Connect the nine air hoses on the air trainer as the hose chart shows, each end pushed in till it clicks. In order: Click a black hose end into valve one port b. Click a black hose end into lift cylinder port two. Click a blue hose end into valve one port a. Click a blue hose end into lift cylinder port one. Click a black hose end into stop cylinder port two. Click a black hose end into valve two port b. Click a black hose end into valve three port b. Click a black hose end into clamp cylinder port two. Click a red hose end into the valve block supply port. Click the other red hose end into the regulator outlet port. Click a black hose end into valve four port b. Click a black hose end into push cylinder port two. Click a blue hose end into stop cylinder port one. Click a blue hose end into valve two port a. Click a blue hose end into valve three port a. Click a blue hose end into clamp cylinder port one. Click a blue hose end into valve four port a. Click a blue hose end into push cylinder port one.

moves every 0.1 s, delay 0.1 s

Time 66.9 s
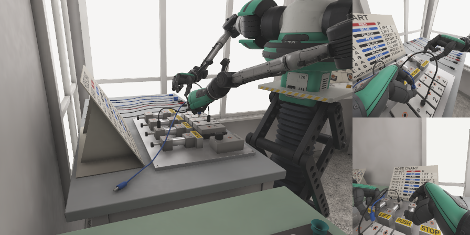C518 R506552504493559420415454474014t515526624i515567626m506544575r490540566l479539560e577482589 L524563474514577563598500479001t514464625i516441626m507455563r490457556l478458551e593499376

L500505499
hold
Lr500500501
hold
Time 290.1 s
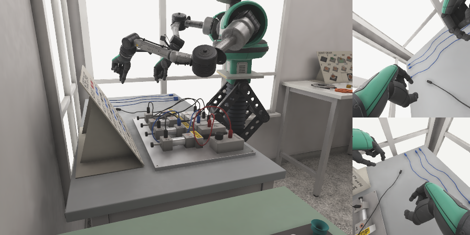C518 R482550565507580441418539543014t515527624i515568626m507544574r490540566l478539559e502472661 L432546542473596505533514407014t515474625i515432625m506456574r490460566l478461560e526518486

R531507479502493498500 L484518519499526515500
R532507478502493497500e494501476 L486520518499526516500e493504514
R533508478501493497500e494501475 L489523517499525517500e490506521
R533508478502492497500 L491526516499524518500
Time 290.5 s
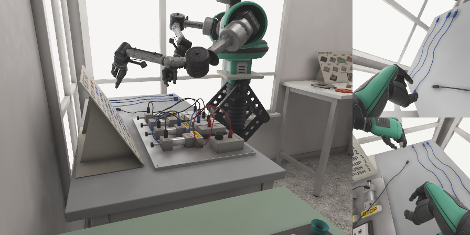C518 R496553556516582444416541536014t515527624i515568626m507544574r490540566l478539559e500473651 L426554550456588516494515401014t515474625i515432625m506456574r490460566l478461560e521521495

R532506478502492497500 L494527515500523520500
R531508480502491496500 L498532513500521522500
R526506482501491497500 L502534509499519523500
R521505486502492497500 L504534506499515521500
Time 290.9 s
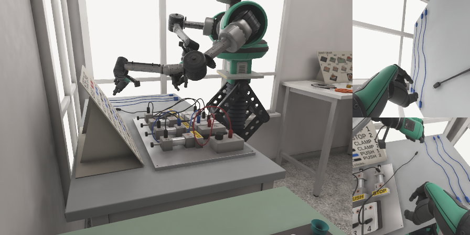C518 R509556547526582449414544526014t515527624i515568626m507544574r490540566l478539559e498475641 L423566556439573532461507408014t515474625i515432625m506456574r490460566l478461560e521526502

R513503491501494497500 L504527503499509514500
R506501496501496498500 L503517502
L501509500500501502500
R500499500500499500500 L500504500
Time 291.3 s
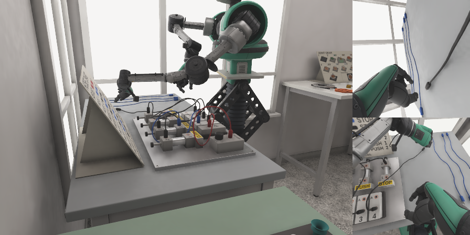C518 R513557545532582453414546522014t515527624i515568626m507544574r490540566l478539559e498476638 L424574557433564537453501412014t515474625i515432625m506456574r490460566l478461560e523530504

hold
hold
R500500500
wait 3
L500504499500499500500
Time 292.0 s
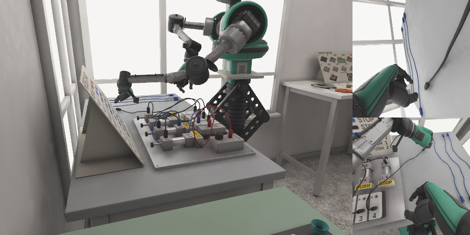C518 R513557545532582452414546521014t515527624i515568626m507544574r490540566l478539559e498476638 L424575557433564537453501412014t515474625i515432625m506456574r490460566l478461560e523530505

L499510499
L500516498500498500500
L500519498500498500500
L500519498
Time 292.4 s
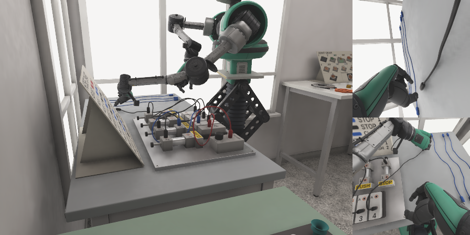C518 R513557545532582452414546521014t515527624i515568626m507544574r490540566l478539559e498476638 L424580556432564535455501411014t515474625i515432625m506456574r490460566l478461560e523531506

L500516500
L500512501
L500510500
L500506499t501500500
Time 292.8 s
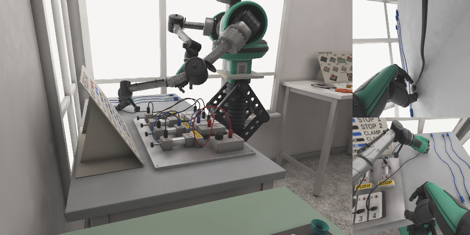C518 R513557545532582452414546521014t515527624i515568626m507544574r490540566l478539559e498476638 L424585556432564535455501410014t513473624i515432625m506456574r490460566l478461560e522531509

L501505499
hold
Lt503500500
Li501501500
